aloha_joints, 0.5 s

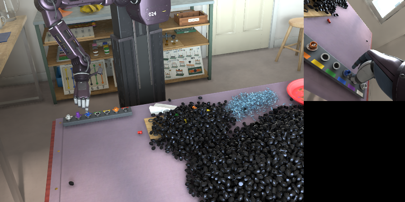R joints -2 100 -70 120 -21 -41 129, 245 -448 58, -4 -8 -100, 93 -38 0, 9, tips 12 24 104, 13 54 105, 6 37 62, -8 34 55, -18 33 50. Torso joints 664. Base. Camera 1402 -781 733, -76 42 -49, 52 85 -7
[-0.027, 1.744, -1.216, 2.088, -0.360, -0.710, 2.253, 0.11, 0.012, 0.024, 0.104, 0.013, 0.054, 0.105, 0.006, 0.037, 0.062, -0.008, 0.034, 0.055, -0.018, 0.033, 0.050, 0.664, 0.000, 0.000, 0.000]

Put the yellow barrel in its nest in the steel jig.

[-0.027, 1.791, -1.111, 2.166, -0.377, -0.622, 2.038, 0.09, 0.012, 0.025, 0.104, 0.013, 0.053, 0.105, 0.006, 0.036, 0.060, -0.008, 0.034, 0.054, -0.018, 0.033, 0.049, 0.664, 0.000, 0.000, 0.000]
